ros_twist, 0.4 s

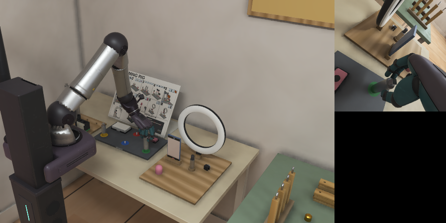R 477 -85 836, 0 0 -100, 5 -100 0, 28, tips 15 25 124, 24 69 126, 6 68 125, -10 40 63, -21 39 57. Base. Camera -679 -1016 1781, 72 50 -47, 58 -81 2

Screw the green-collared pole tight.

twist: {linear: {x: 0.001, y: 0.001, z: 0.000}, angular: {x: 0.00, y: 0.00, z: 1.86}}
gripper: {position: 0.028}
thumb: {thumb_x: 0.000, thumb_y: 0.000, thumb_z: 0.000}
index: {index_x: 0.000, index_y: 0.000, index_z: 0.000}
middle: {middle_x: 0.000, middle_y: -0.003, middle_z: 0.000}
ring: {ring_x: 0.000, ring_y: 0.000, ring_z: 0.006}
little: {little_x: 0.000, little_y: 0.000, little_z: 0.000}
cmd_vel: {linear: {x: 0.000, y: 0.000}, angular: {z: 0.000}}
